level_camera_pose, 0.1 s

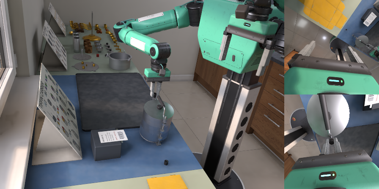R 116 539 1074, 1 100 0, -96 1 -29, 16. L 295 217 668, 0 100 1, -60 -1 80, 110. Base. Camera 1504, 5 46 89, 99 -10 0
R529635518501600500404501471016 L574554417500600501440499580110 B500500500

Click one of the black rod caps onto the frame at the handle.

R528635520501600500404501471000 L574554417500600500440499580110
